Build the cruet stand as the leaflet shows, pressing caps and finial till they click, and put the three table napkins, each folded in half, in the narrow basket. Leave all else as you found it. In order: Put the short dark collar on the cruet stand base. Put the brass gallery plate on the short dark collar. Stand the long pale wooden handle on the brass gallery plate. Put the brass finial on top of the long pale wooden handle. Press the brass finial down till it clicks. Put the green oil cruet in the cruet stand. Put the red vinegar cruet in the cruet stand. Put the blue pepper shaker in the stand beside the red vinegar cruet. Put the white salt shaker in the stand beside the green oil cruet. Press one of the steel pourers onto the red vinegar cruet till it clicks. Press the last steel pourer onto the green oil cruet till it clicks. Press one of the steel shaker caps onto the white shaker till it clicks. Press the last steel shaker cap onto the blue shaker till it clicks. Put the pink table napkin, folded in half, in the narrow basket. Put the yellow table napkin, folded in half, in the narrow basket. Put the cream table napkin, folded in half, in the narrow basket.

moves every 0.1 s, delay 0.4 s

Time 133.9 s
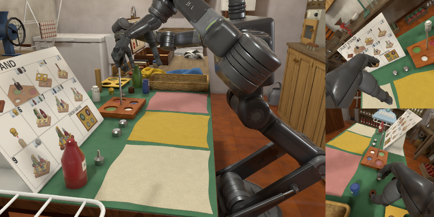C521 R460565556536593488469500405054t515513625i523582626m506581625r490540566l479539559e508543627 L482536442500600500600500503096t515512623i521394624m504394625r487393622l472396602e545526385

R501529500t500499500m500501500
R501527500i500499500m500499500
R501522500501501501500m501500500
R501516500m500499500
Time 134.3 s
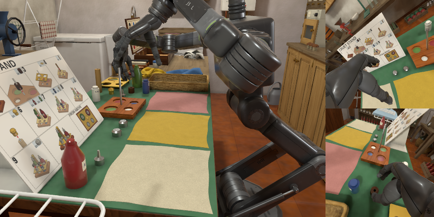C521 R460576555536593488469500405047t515517624i523579625m506578625r490540566l479539559e509546628 L482536442500600500600500503096t515512623i521394624m504394625r487393622l472396602e545526385

R501510501500500500500
R501505501
hold
hold
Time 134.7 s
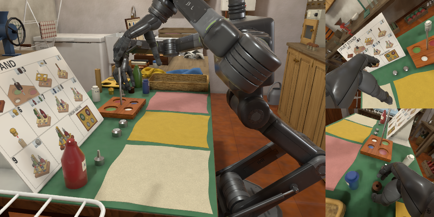C521 R460587555535593489468500405047t515516624i523578626m506578625r490540567l479539559e511552628 L482536442500600500600500503096t515512623i521394624m504394625r487393622l472396602e545526385

Rt500502500i501497500m500498500
Rt500504500i501495500m500496500
Rt500504500i500495500m500496500
Rt500504500i500494500m500496500
Rt500503500i500494500m500496500
Rt500503500i500494500m500496500
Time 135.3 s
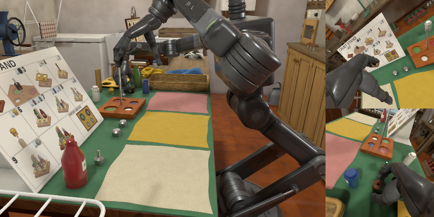C521 R460590555536593488468500405046t515517624i523577626m506577625r490540567l479539559e511553628 L482536442500600500600500503096t515512623i521394624m504394625r487393622l472396602e545526385

Rt500503500i500494500m500496500
Rt499504500i500494500m500496500
Ri500494499m500496500
Rt500504500i500494499m500496500
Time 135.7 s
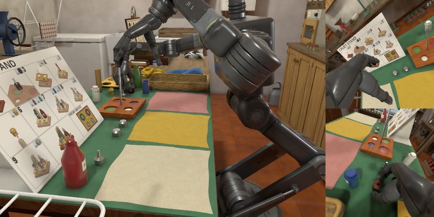C521 R460590555536593489468500405035t515521624i524570626m506572625r490540567l479539559e511553628 L482536442500600500600500503096t515512623i521394624m504394625r487393622l472396602e545526385

Rt500499500i500499500m500496500
Rm500496500
Rm500496500
Rt500504499i499497499m500500499r500500499
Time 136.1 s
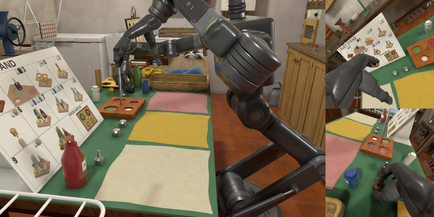C521 R460590555536593489468500405026t515524624i524563626m506567625r490540567l479539559e511553628 L482536442500600500600500503096t515512623i521394624m504394625r487393622l472396602e545526385

Rt501512498i499494499m500498499r500500498l500500499
Rt501518496i499492497m500495497r500500497l501500497
Rt501513497i499494498m500495498r500500497
Ri499493498m500494498r500500497l501501497
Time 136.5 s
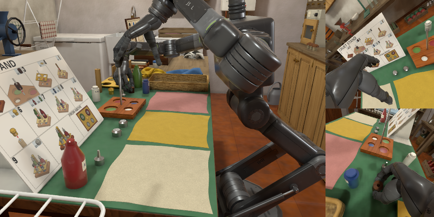C521 R460590555536593489468500405025t515523624i524563626m506563625r490540567l479539559e511553628 L482536442500600500600500503096t515512623i521394624m504394625r487393622l472396602e545526385

Rr500500497
Rr500500497l500500498
Ri498493498r500500497l500500498
hold
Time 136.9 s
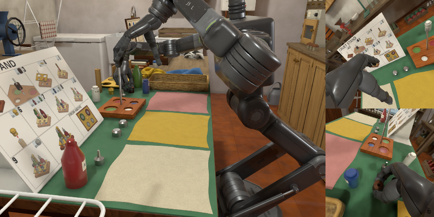C521 R460590555536593489468500405022t515526624i524561625m506564625r490540564l479539557e511553628 L482536442500600500600500503096t515512623i521394624m504394625r487393622l472396602e545526385

Rr500501497l500501498
R501498500
R501494500
R501487500r500501499l500501498
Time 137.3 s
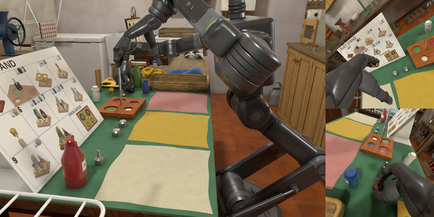C521 R460590555536593489468500405022t515526624i524561626m506563625r490540560l479540554e511553628 L482536442500600500600500503096t515512623i521394624m504394625r487393622l472396602e545526385

R501477501
R501468501e496485502
R501460500r499501499e495482501
R501457500e494482499
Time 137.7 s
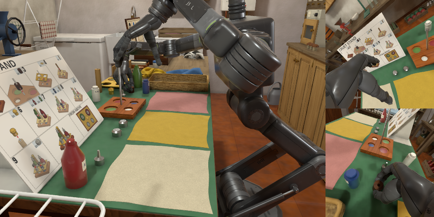C521 R460589555536593489468500405022t515526624i524561626m506563625r490541558l478541552e511553628 L482536442500600500600500503096t515512623i521394624m504394625r487393622l472396602e545526385

R500457496499501500500e493483497
R500461491499502500500
R500464484500504500500
R499467477500506500500
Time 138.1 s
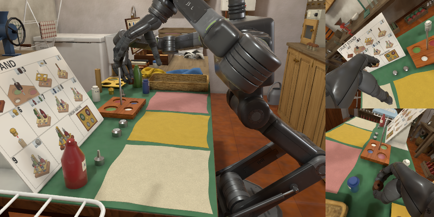C521 R460576555535593489468500405022t515526624i524561626m506563625r490542557l478542551e510547628 L482536442500600500600500503096t515512623i521394624m504394625r487393622l472396602e545526385

R498468472500507500500
R498469471500507500500
R499470469500508500500
R499472469500508500500
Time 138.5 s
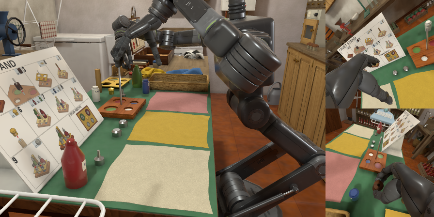C521 R460559551535593487465500406022t515526624i524561626m506563625r490542556l478542551e506540626 L482536442500600500600500503096t515512623i521394624m504394625r487393622l472396602e545526385

R499478467499508501500e489483484
R498484465499509501500
R499491462500509500500t502513498m500494498r500501499
R499497460500509500500t502512498
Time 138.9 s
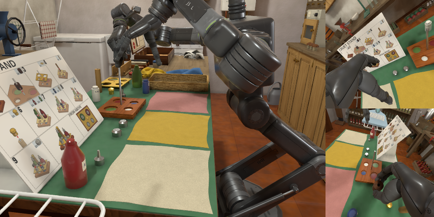C521 R459546538534593483455500411022t515526624i524561626m506563625r490542556l478542551e500534619 L482536442500600500600500503096t515512623i521394624m504394625r487393622l472396602e545526385

R499500459500510500500
R499501460499510501500t501513497
R499503463499508501500t501512497
R500505469500505500500t501514497i499492498
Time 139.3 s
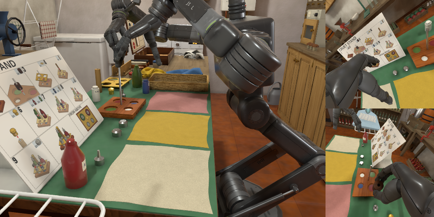C521 R458539522531593479444500417022t515526624i524561626m506563625r490542556l478542551e495528611 L482536442500600500600500503096t515512623i521394624m504394625r487393622l472396602e545526385

R501505478500503500500t501512497i499493498m500495498e496496486
R501504487e498498492
R501502496
hold
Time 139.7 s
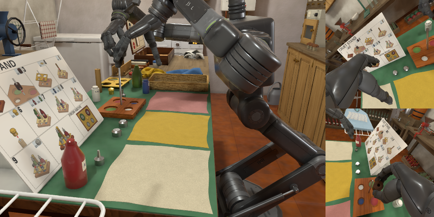C521 R457540504528593475433500426022t515526624i524561626m506563625r490543556l478542551e491526600 L482536442500600500600500503096t515512623i521394624m504394625r487393622l472396602e545526385

R501499501
hold
hold
R501501501
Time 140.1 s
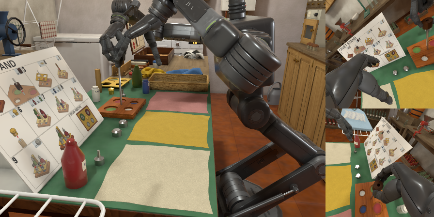C521 R457542497527593474431500427022t515526624i524561626m506563625r490543556l478542551e490525595 L482536442500600500600500503096t515512623i521394624m504394625r487393622l472396602e545526385

R500503501
R500504501
R501504501
R501505501
R501505501
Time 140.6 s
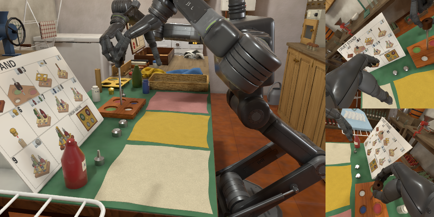C521 R457543497527593474431500427022t515526624i524561626m506563625r490543556l478542551e490525595 L482536442500600500600500503096t515512623i521394624m504394625r487393622l472396602e545526385

R501504501
R501505501t500513497
R501504501t500512497
R501504501
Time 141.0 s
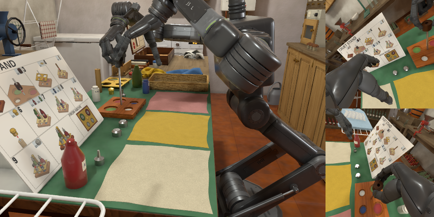C521 R457545497527593474431500427022t515526624i524561626m506563625r490543556l478542551e490527596 L482536442500600500600500503096t515512623i521394624m504394625r487393622l472396602e545526385

R501504501t501512497
R501504501
R501504501
R501504501
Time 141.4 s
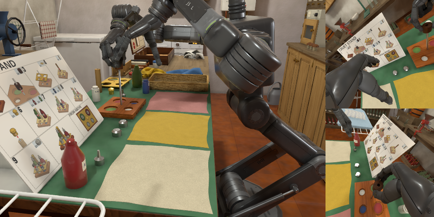C521 R457548497527593474431500427022t514526624i524561626m506563625r490543556l478542551e490528596 L482536442500600500600500503096t515512623i521394624m504394625r487393622l472396602e545526385

R501504501
R500504501
R500504501
R501504501
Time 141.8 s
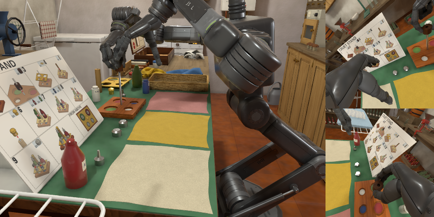C521 R457550497527593474431500427022t514525624i524561626m506563625r490543556l478542551e490529596 L482536442500600500600500503096t515512623i521394624m504394625r487393622l472396602e545526385

hold
hold
R501499501
hold
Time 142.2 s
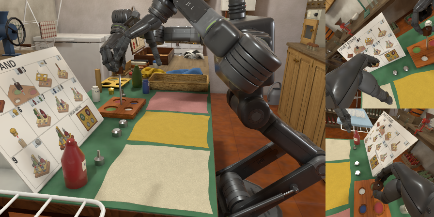C521 R457552497527593474431500427022t514525624i524561626m506563625r490543556l478542551e490531596 L482536442500600500600500503096t515512623i521394624m504394625r487393622l472396602e545526385

hold
R501501501
R501503501
R501505501
R501505501
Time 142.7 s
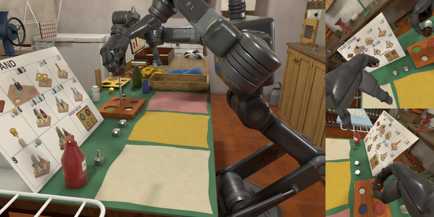C521 R457553497527593474431500427022t514525624i524561626m506563625r490543556l478542551e490531597 L482536442500600500600500503096t515512623i521394624m504394625r487393622l472396602e545526385

R501504501
R501504501
R501505501
R501505501
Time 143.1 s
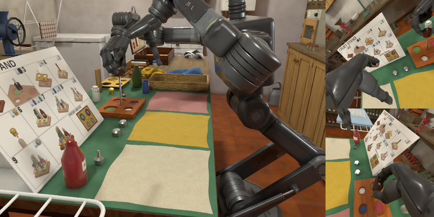C521 R457554497527593474431500427022t514525624i524561626m506563625r490543556l478542551e490532597 L482536442500600500600500503096t515512623i521394624m504394625r487393622l472396602e545526385

R501504501
R501504501
R501505501
R501504501
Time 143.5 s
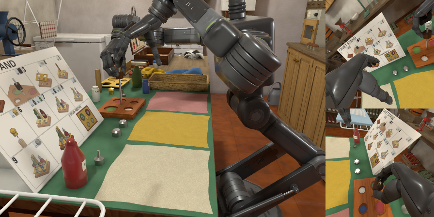C521 R457557497527593474431500427022t514525624i524561626m506563625r490543556l478542551e490534597 L482536442500600500600500503096t515512623i521394624m504394625r487393622l472396602e545526385

R501504501
R501504501t502513497
R501504501
R501504501
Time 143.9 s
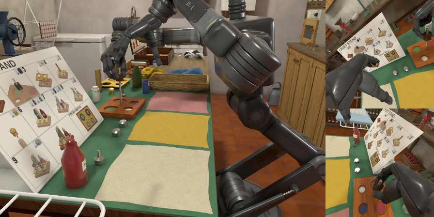C521 R457560497527593474431500427022t514525624i524561626m506563625r490543556l478542551e490535597 L482536442500600500600500503096t515512623i521394624m504394625r487393622l472396602e545526385

R501505501
R501505501
R501504500
R501504500e500499501
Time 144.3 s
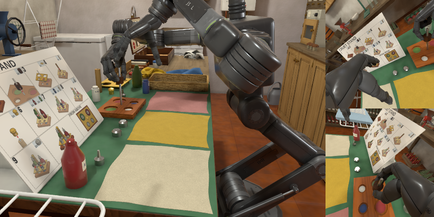C521 R457562497527593474431500427022t515525624i524561626m506563625r490543556l478542551e490536598 L482536442500600500600500503096t515512623i521394624m504394625r487393622l472396602e545526385

R501504501
R501504501
R501504501
R501504501
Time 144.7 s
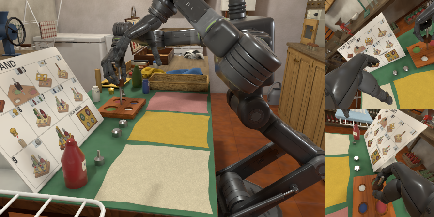C521 R457564497527593474431500427022t515525624i524561626m506563625r490543556l478542551e491538598 L482536442500600500600500503096t515512623i521394624m504394625r487393622l472396602e545526385

R501504501
R501505501
R501505501
R501505501
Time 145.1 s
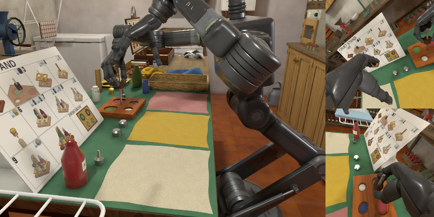C521 R457567497527593474431500427022t515525624i524561626m506563625r490543556l478542551e491538598 L482536442500600500600500503096t515512623i521394624m504394625r487393622l472396602e545526385

R501504501
R501504501
R501504501
R500505501
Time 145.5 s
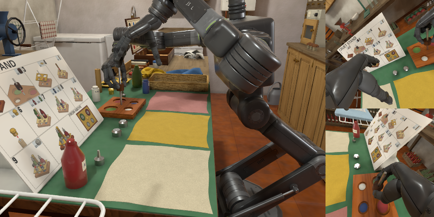C521 R457569497527593474431500427022t515525624i524561626m506563625r490543556l478542551e491539598 L482536442500600500600500503096t515512623i521394624m504394625r487393622l472396602e545526385

R500505501
R501504500
R501504500
R501505501
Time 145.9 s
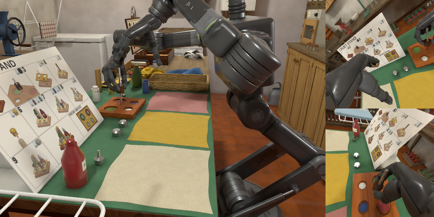C521 R457571497527593474431500427022t515525624i524561626m506563625r490543556l478542551e491541598 L482536442500600500600500503096t515512623i521394624m504394625r487393622l472396602e545526385

R501505501
R501504501
R501504501500500501500
R501504501
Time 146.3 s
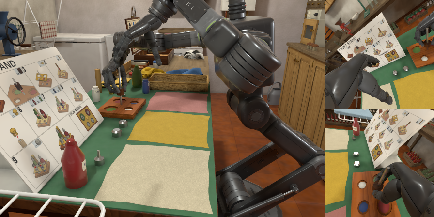C521 R456574497527593474431500427022t515525624i524561626m506563625r490543556l478542551e491542598 L482536442500600500600500503096t515512623i521394624m504394625r487393622l472396602e545526385

R501504501
R501504501
R501505501
R501505501
